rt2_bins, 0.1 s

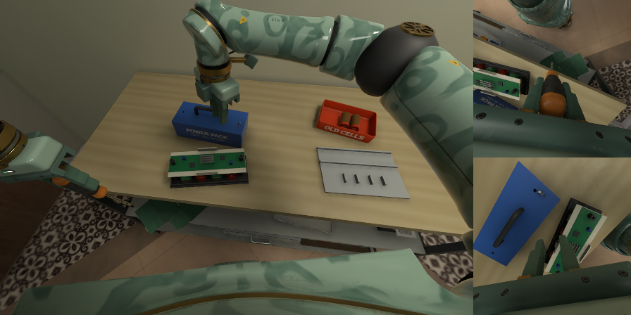R 505 7 167, 0 0 -100, -83 -55 0, 24. L 320 285 185, 0 -20 -98, 7 98 -20, 29. Base. Camera 143 -6 521, 54 -5 -84, -9 -100 0

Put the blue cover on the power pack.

0 138 117 118 128 128 165 199 128 128 128 128 128 128 255 128 128 128
